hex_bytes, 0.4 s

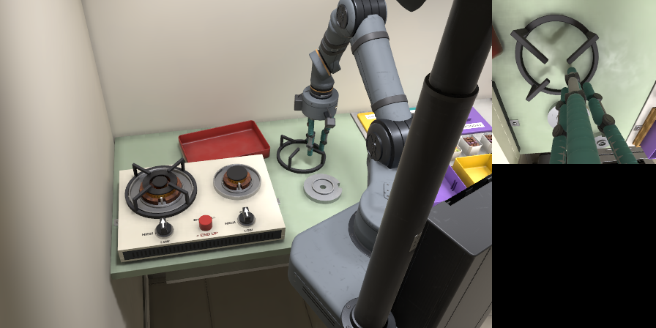R 216 930 1107, 1 100 0, 57 0 82, 30. Base. Camera 987, 1 67 74, 100 -1 0

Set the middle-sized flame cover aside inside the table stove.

80B7F9773800800800BC2800800800
